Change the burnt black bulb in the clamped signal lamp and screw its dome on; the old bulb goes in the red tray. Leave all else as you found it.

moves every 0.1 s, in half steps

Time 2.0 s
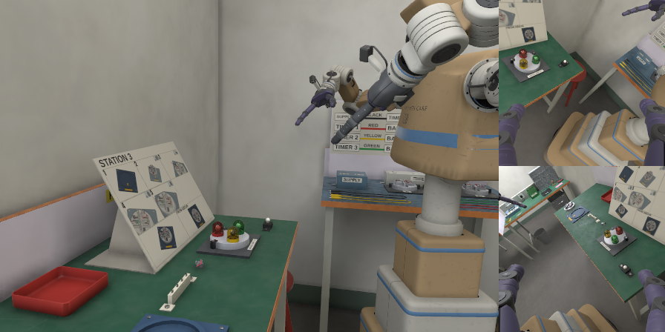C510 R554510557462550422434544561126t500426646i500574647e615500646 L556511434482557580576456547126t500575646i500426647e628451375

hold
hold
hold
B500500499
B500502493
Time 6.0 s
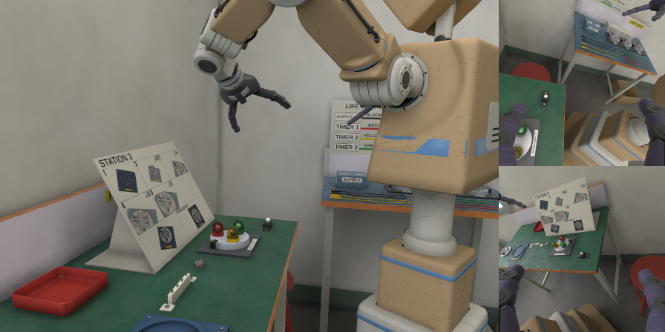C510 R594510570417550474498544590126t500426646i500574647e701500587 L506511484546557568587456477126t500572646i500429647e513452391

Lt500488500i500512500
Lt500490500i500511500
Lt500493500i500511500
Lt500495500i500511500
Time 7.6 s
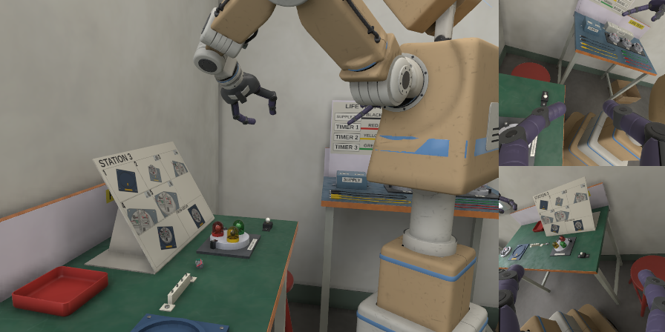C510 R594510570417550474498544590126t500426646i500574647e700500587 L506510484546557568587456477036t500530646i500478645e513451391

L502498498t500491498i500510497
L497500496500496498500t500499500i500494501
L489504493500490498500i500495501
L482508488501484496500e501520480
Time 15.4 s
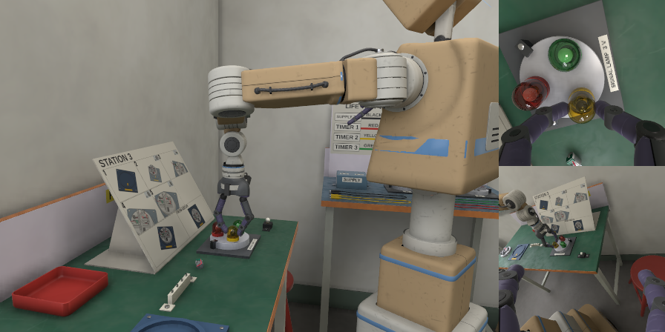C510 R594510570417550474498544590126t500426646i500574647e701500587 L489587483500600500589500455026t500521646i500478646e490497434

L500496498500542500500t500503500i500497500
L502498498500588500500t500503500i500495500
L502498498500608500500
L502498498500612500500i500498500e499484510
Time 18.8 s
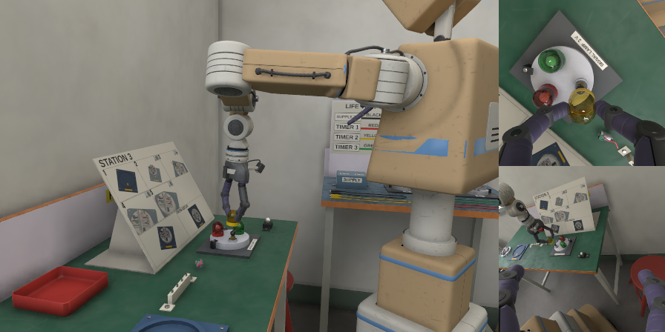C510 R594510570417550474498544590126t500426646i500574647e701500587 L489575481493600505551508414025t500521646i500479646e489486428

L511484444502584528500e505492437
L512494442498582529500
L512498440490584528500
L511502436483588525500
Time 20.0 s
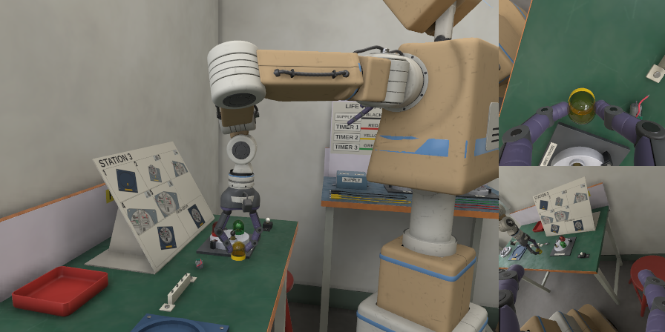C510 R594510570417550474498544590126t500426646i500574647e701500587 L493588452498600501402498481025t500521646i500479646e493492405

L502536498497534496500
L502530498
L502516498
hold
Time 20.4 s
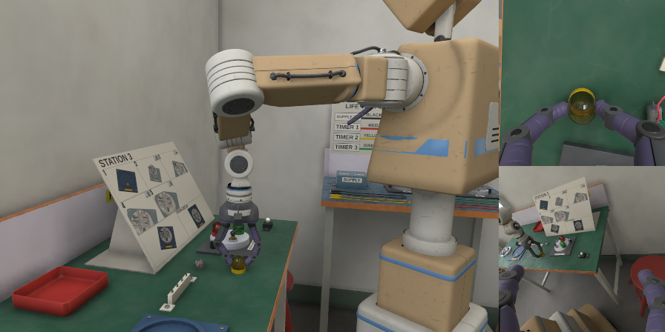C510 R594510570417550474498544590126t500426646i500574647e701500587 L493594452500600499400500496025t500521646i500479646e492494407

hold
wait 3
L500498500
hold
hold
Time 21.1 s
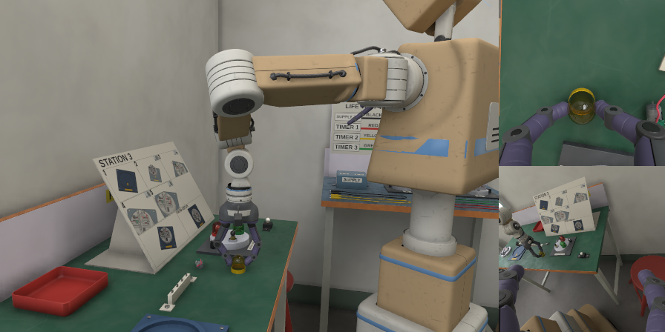C510 R594510570417550474498544590126t500426646i500574647e701500587 L493594452500600500400500496025t500521646i500479646e492494407

hold
Lt500490497i500515495
Lt500499500i500501500
Lt500502500i500498500
Lt500504500i500496500
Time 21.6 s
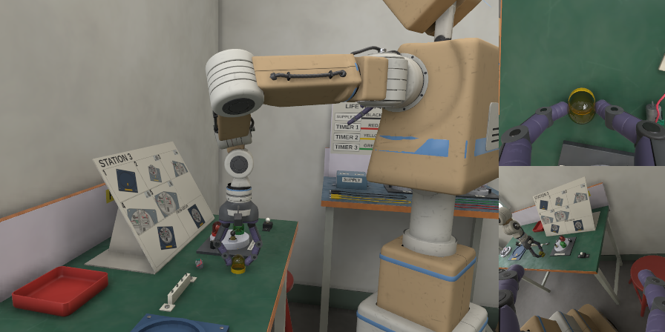C510 R594510570417550474498544590126t500426646i500574647e701500587 L493594452500600500400500496029t500523646i500477647e492494407

Lt500506500i500494500
Lt500506500i500494500
Lt500503500i500497500
hold
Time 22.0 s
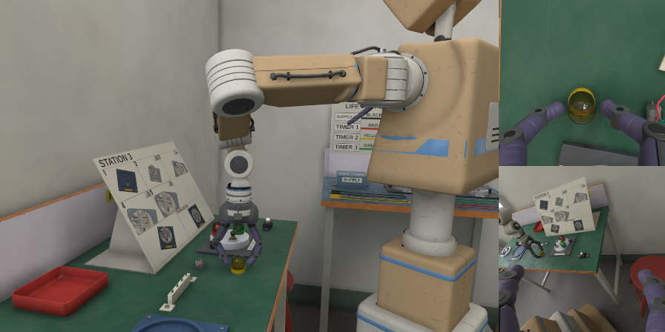C510 R594510570417550474498544590126t500426646i500574647e701500587 L493594452500600500400500496041t500529646i500472647e492494407

L502488500500506500500
L502472500500518500500
L502458500501538504500t500495500i500510500
L502448502501566508500
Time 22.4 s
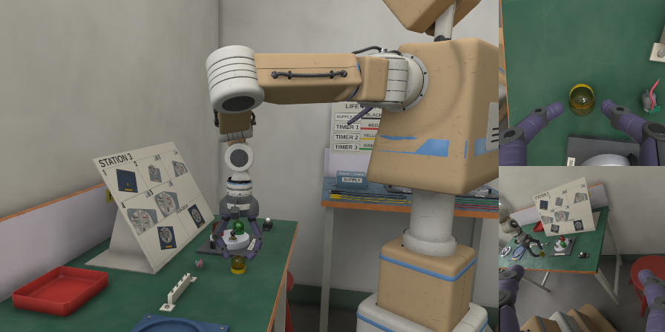C510 R594510570417550474498544590126t500426646i500574647e701500587 L493589452499600500401499511038t500528646i500473647e493492406

L501442508502586514500t500495500i500505500
L500444514501592522500t500495500i500504500
L499450524500592526500t500497500i500501500e497478510
L499458534496590529500t500495498i500509497
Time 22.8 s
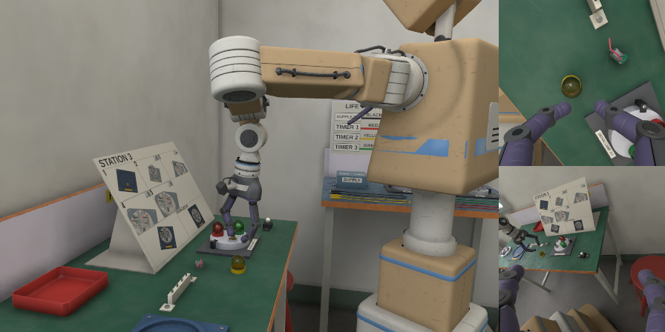C510 R594510570417550474498544590126t500426646i500574647e701500587 L493578455486599506429486569024t500521646i500481647e494488404

L496466545494592527500t500499500i500501500
L495476553489596524500t500495499i500507498
L492486558484594514500t500491497i500512496
L490494560478596501500t500500501i500497501e488486560
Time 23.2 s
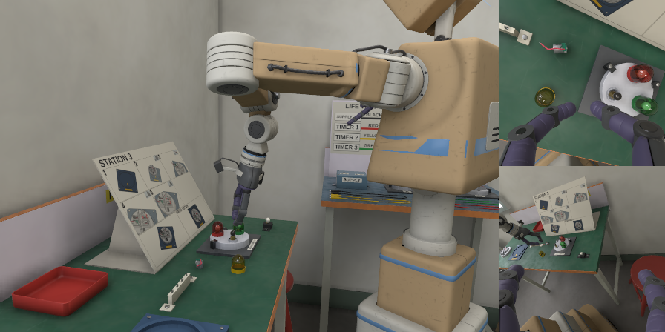C510 R594510570417550474498544590126t500426646i500574647e701500587 L491573467476596512494486599010t500516645i500488644e491486412

Re496504503 L490498558475594491500e489482564
L490498558476594487500t500505502e493486568
L493506551478592485500e495494569
L494520545482588484500e498500571
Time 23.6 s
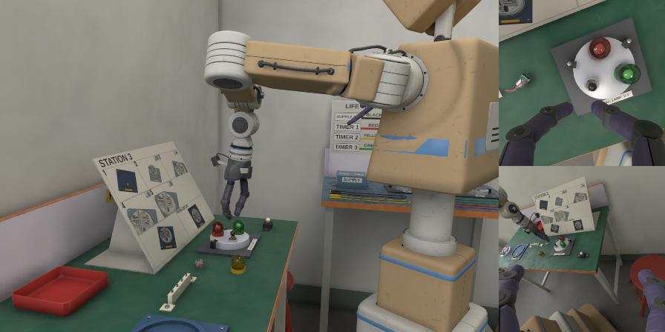C510 R594510570417550474498544590126t500426646i500574647e701500587 L489573478489599507551500586019t500519646i500482646e490483427

L496530531486576488500e500508561
L498534514493554491500e502512542
L498526502497530494500
hold
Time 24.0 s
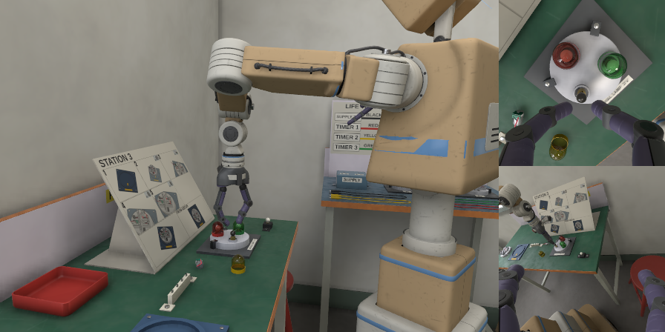C510 R594510570417550474498544590126t500426646i500574647e701500587 L488581484500600500586500551020t500519646i500482646e490485436

hold
hold
hold
L502512500500502500500
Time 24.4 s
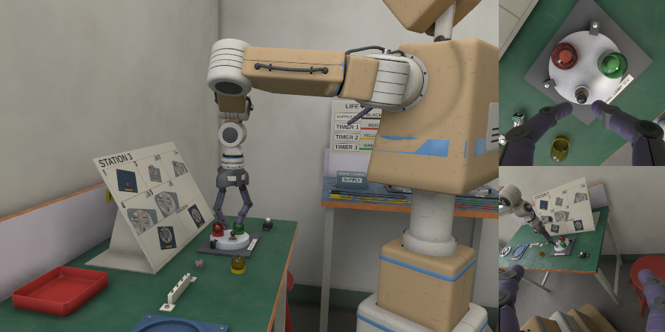C510 R594510570417550474498544590126t500426646i500574647e701500587 L488581483500600500587500550020t500519646i500482646e490485436

L502528498
L502532498500502502500
L502526498500502502500t500495500i500505500
L502514498
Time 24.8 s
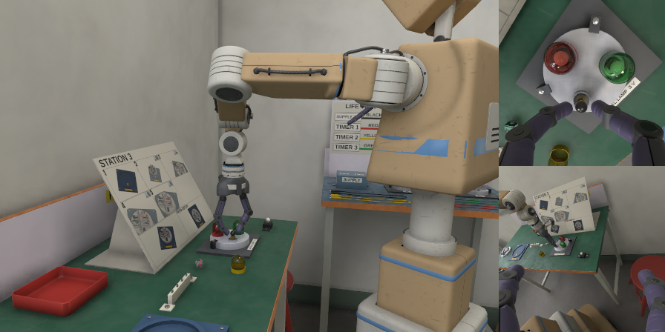C510 R594510570417550474498544590126t500426646i500574647e701501587 L489587484500600500588500548019t500518646i500482647e490489438

Lt500495500i500505500
Lt500495500i500505500
Lt500499499i500502499
Lt500490495i500516493
Lt500480489i500530483
Lt500474485i500537476
Lt500475486i500536477
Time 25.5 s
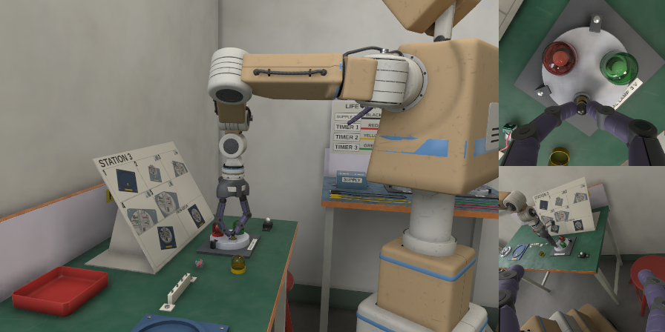C510 R594510570417550474498544590126t500426646i500574647e701500587 L488588484500600500588500548007t500512645i500488646e490489438

L502496498500492500500
L502496498500452500500
L502498498500406500500
L502496498502386500500
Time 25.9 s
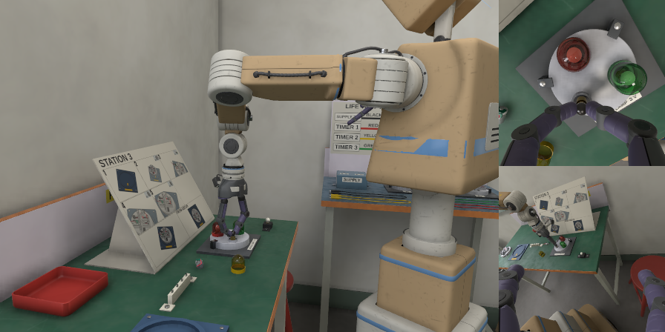C510 R594510570417550474498544590126t500426646i500574647e701500587 L489588483500600500574500568007t500512645i500488646e490490438

L502496498500380500500
L502496498500382500500
L502496498500382500500
L502496498500382500500e500510502
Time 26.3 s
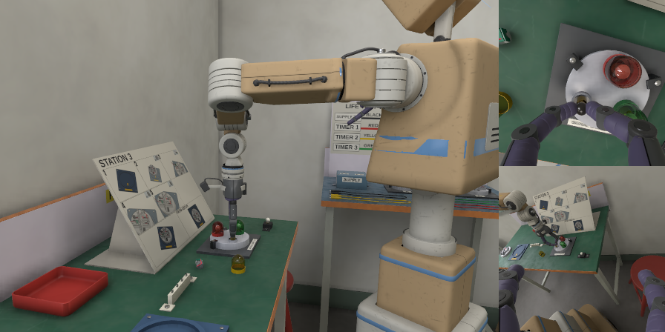C510 R594510570417550474498544590126t500426646i500574647e701500587 L488588483500600500482500598007t500512645i500488646e490494436

L502496500500382500500
L502498500500382500500
L502496500500382500500
L502496500500380500500e501498504
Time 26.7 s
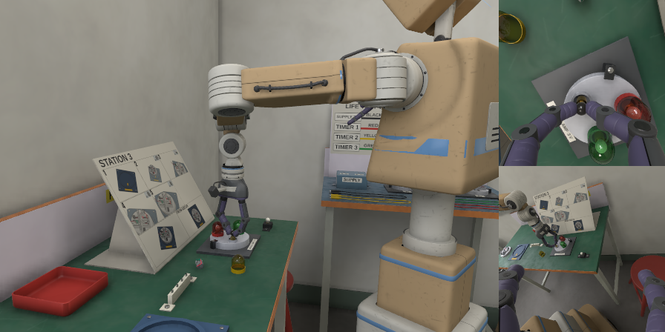C510 R594510570417550474498544590126t500426646i500574647e701500587 L488588483500600500412500548007t500512645i500488646e490497435

L502496500500382502500
L502496500500380502500e500496502
L502496500500382500500e501496504
L502496500500380500500
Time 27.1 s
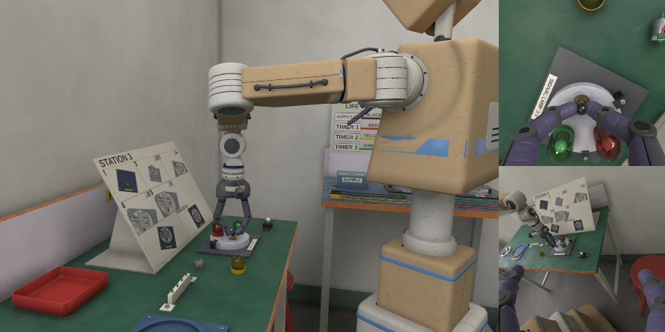C510 R594510570417550474498544590126t500426646i500574647e701500587 L489588483500600500407500462007t500512645i500488646e490496435

L502498500500382500500e501500504
L502496500502380500500e499496506
L502496500500382500500
L500498500500378500500e501498504
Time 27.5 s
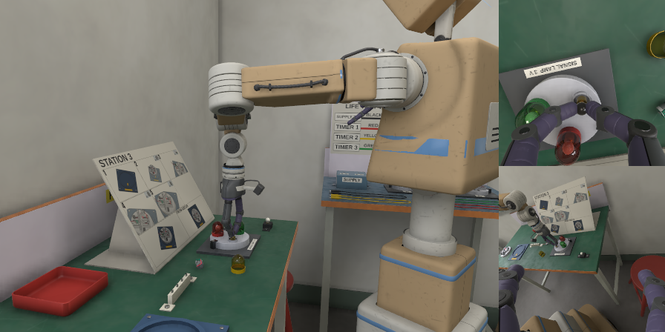C510 R594510570417550474498544590126t500426646i500574647e701500587 L489588483500600500471500404007t500512645i500488646e490496435

L500498500500382500500
L500496500500384500500e501504504
L500496500500390500500t500481491i500528485e501496504
L500498500500430502500t500493497i500510496
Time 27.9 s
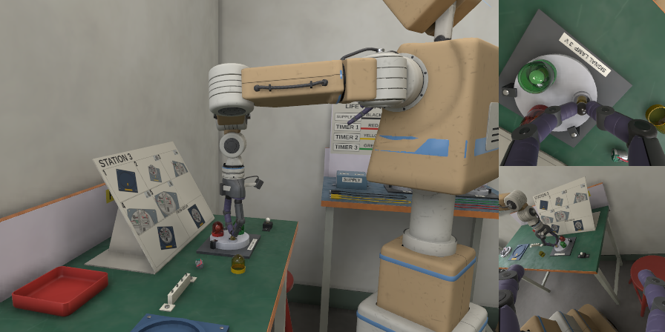C510 R594510570417550474498544590126t500426646i500574647e701500587 L489588483500600500554499416007t500512645i500488646e490496436

L500496498500482502500t500501500i500499500
L500498498502544500500t500503500i500497500
L500498498502594500500t500503500i500496500e499486506
L502498498500614500500
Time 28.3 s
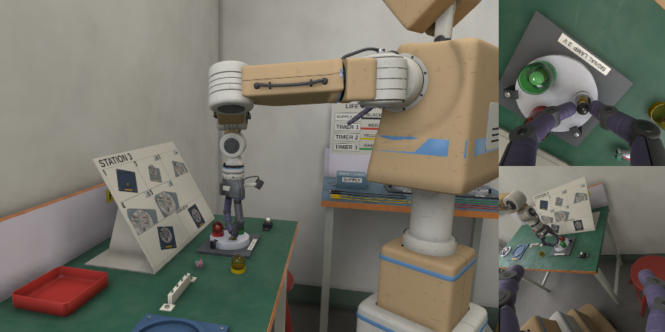C510 R594510570417550474498544590126t500426646i500574647e701500587 L489588484500600500532500405014t500516646i500486646e490494436

L502498498500618500500t500501499
L502498498500622500500
L502498498500618500500e501484510
L502498498500620500500i500499500
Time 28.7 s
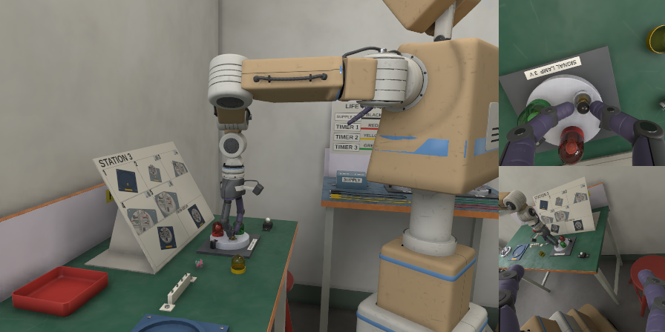C510 R594510570417550474498544590126t500426646i500574647e701500587 L489588484500600500446500416017t500517645i500484646e490491437

L502496498500618500500t500501501i500498500
L502498498500618500500t500502501
L500498498500616500500e500484512
L500498498500618502500
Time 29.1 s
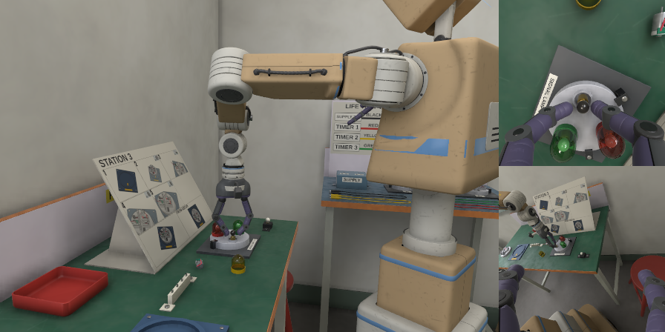C510 R594510570417550474498544590126t500426646i500574647e701500587 L489588484501600500401501487020t500519645i500482646e490488438

L502496498500618502500
L502496498500618500500i500499501
L502498498500620500500
L500498498500620500500e498504500
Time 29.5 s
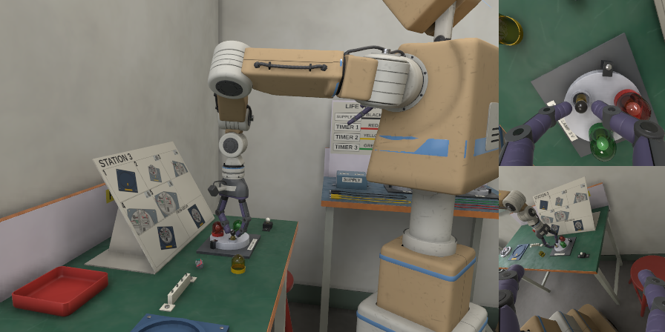C510 R594510570417550474498544590126t500426646i500574647e701500587 L489588484500600500428500569021t500519646i500481647e490485440

L500496498500618500500
L501498496500620500500e500508500
L502498498500618500500
L502498498500620500500e501502504
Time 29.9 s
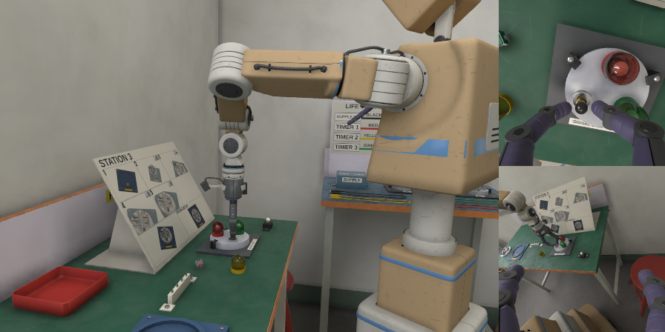C510 R594510570417550474498544590126t500426646i500574647e701501587 L489588483500600500508500600021t500519646i500481647e490486439

L500496498500618500500
L500498498500618500500e498498502
L502498498502610500500t500496501i500506500e500506498
L502498498500568500500
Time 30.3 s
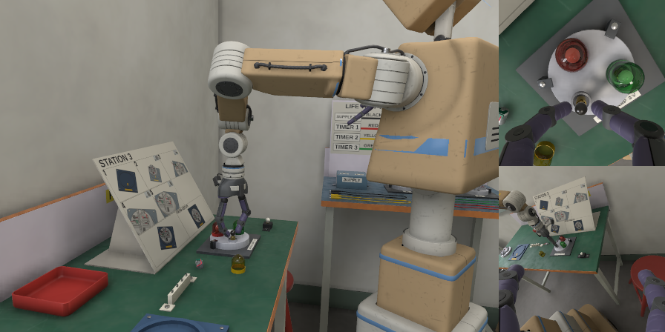C510 R594510570417550474498544590126t500426646i500574647e701500587 L489588484500600500581500559020t500518646i500482647e490486439

L502498498500526500500t500495500i500506499
Lt500494500i500506500
Lt500494500i500501500
Lt500495498i500509497
Lt500485492i500525487
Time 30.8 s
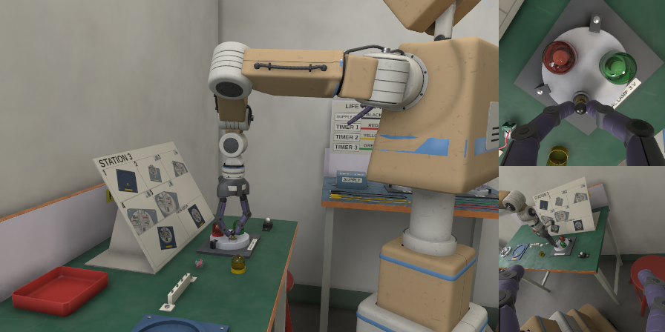C510 R594510570417550474498544590126t500426646i500574647e701500587 L489587484500600500587500549011t500513647i500485648e490486439

Lt500477486i500537477
Lt500474485i500539475
L500496498500474500500t500474485
L500498498500426500500
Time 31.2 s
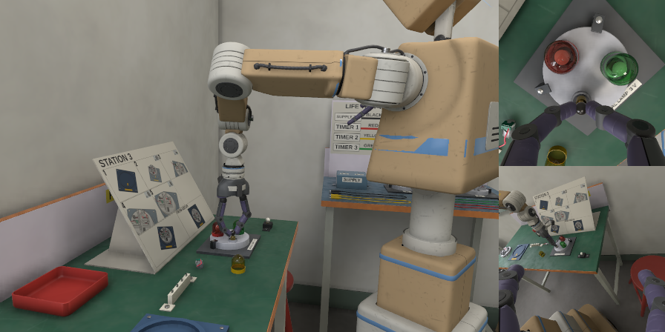C510 R594510570417550474498544590126t500426646i500574647e701500587 L489588483500600500583500555007t500511646i500488646e490487439

L502498498500392500500
L502498498500382500500
L502498498500382500500
L502498498500380500500
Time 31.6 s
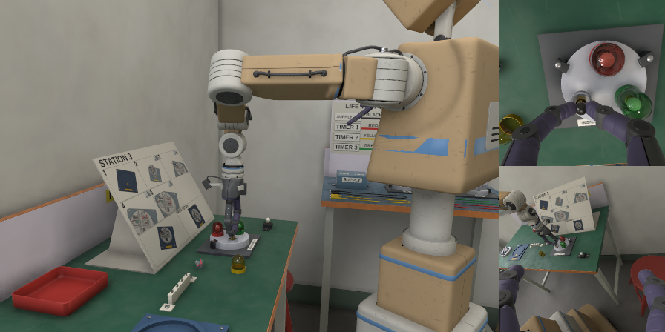C510 R594510570417550474498544590126t500426646i500574647e701500587 L489588483500600500515500599007t500511645i500488646e490490437

L502498498500380500500
L502498498500380500500
L502498498500382500500e500510500
L502498498500384500500
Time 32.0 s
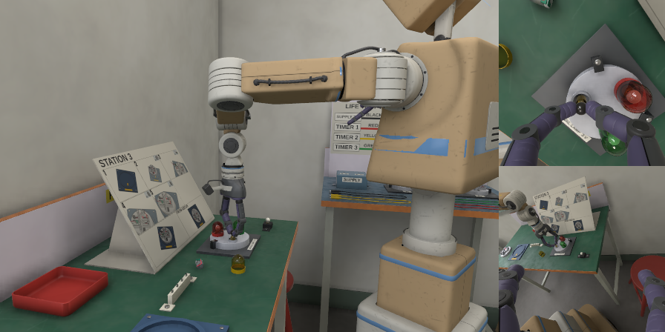C510 R594510570417550474498544590126t500426646i500574647e701500587 L488588483500600500432500574007t500511645i500488646e490493436

L502496500500380500500
L502498500500380500500
L502498500500382500500e501508504
L502498500500384500500e501496504
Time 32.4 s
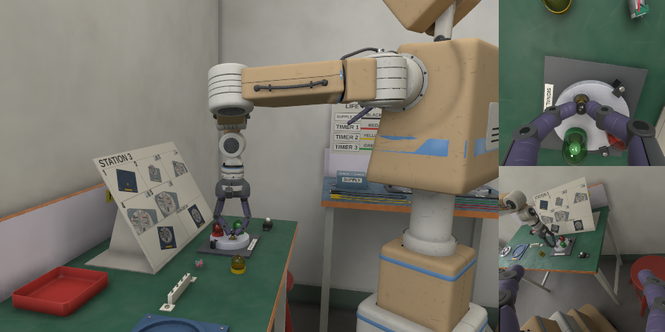C510 R594510570417550474498544590126t500426646i500574647e701500587 L488587483500600500400500504007t500511645i500488646e490496435

L502498500500380500500
L502496500500380500500e501498504
L502498500500382500500
L502498500500382500500e501502504
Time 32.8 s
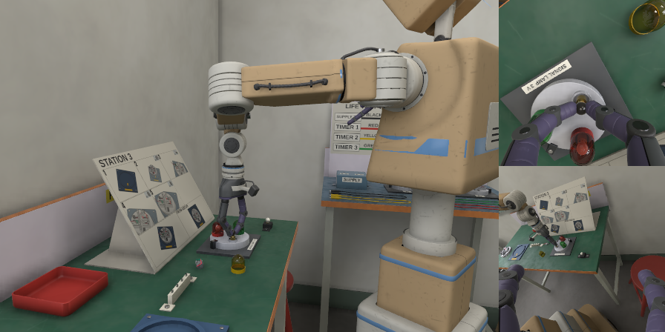C510 R594510570417550474498544590126t500426646i500574647e701500587 L489587483500600500443500418007t500511646i500488646e490496435

L500498500500382500500e501496504
L500498500500382500500
L500496500500382500500e501502504
L500498500500380500500e501494504
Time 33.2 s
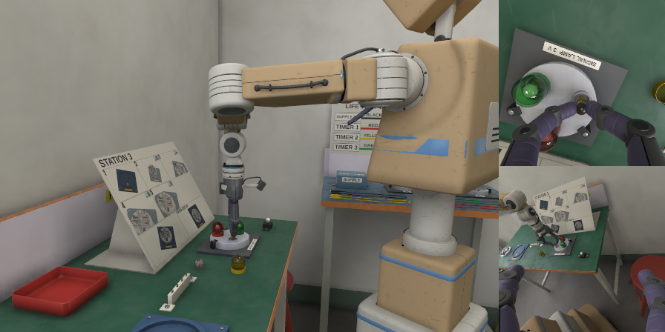C510 R594510570417550474498544590126t500426646i500574647e701500587 L489587483500600500527499404007t500511646i500488646e490496435

L500498500500408502500t500486494i500521490
L500496498500454502500t500499500i500501500
L500498498502514500500t500502500i500498500
L500498498502572500500t500504500i500496500
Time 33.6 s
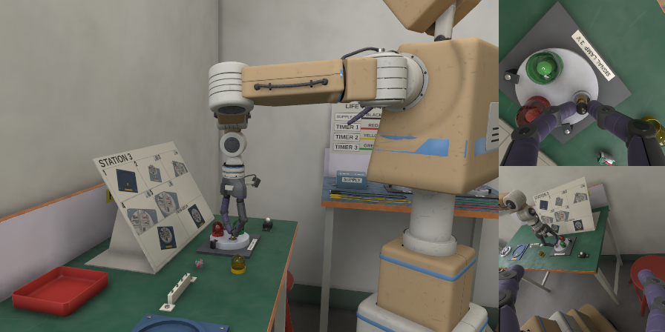C510 R594510570417550474498544590126t500426646i500574647e701500587 L489587483500600500558500419011t500514646i500486647e490495435

L500498498500606500500t500505499i500494499e499488510
L502498498500620500500t500505500i500495500
L502498498500622500500i500497500
L502498498500618500500t500501500e501484510
